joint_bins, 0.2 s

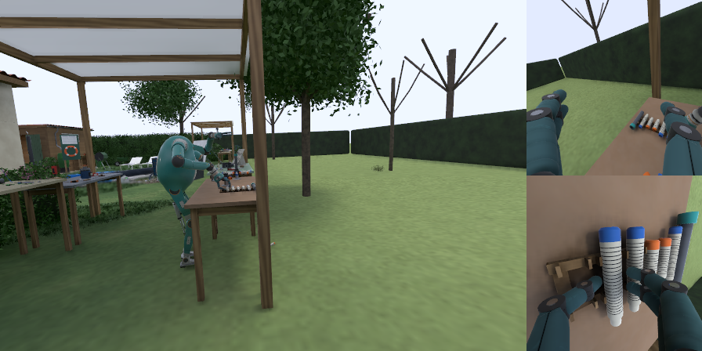R joints -5 70 -15 125 27 -57 57, 378 -409 796, 58 -9 -81, 81 -11 58, 34, tips 0 -26 145, 12 25 147, -12 25 146. L joints 60 54 -19 131 -118 46 -76, 448 19 1263, 54 -84 -7, -82 -51 -25, 126, tips 0 75 145, 12 -74 147, -12 -74 147. Torso joints 482. Base. Camera 113 -2589 1172, 26 96 -13, 96 -27 -4

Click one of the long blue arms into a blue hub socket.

130 126 126 125 127 129 127 67 128 128 128 128 128 128 128 128 128 128 128 128 128 128 128 128 255 128 128 128 128 128 128 128 128 128 128 128 128 128
